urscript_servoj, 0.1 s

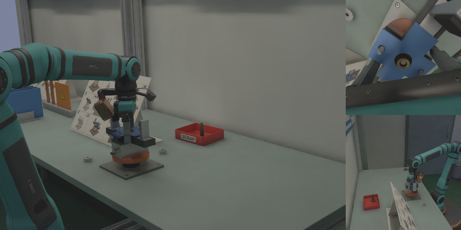R joints -19 -21 123 0 78 -120, 415 121 121, 0 0 -100, -66 -75 0, 105. Camera -416 -1111 584, 62 74 -26, 76 -65 -4
servoj([-0.3291, -0.3702, 2.1422, -0.0018, 1.3681, -2.0924])
rq_move(12)

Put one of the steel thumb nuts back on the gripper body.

servoj([-0.3296, -0.3733, 2.1204, -0.0019, 1.3939, -2.0919])
